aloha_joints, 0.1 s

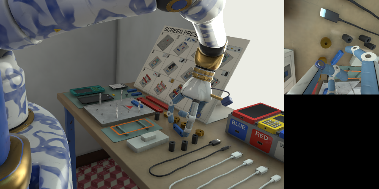R joints -65 -70 -122 83 -54 73 -139, 141 -484 18, -1 21 -98, -3 98 21, 68, tips 0 29 103, 42 24 147, -43 24 146. Torso joints 526. Base. Camera -441 -117 359, 88 -33 -35, -33 -94 6
[-1.140, -1.218, -2.123, 1.442, -0.950, 1.272, -2.428, 0.48, 0.000, 0.029, 0.103, 0.042, 0.024, 0.147, -0.043, 0.024, 0.146, 0.526, 0.000, 0.000, 0.000]

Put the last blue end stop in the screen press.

[-1.143, -1.230, -2.130, 1.442, -0.960, 1.259, -2.425, 0.48, 0.000, 0.028, 0.102, 0.042, 0.024, 0.147, -0.042, 0.024, 0.146, 0.526, 0.000, 0.000, 0.000]
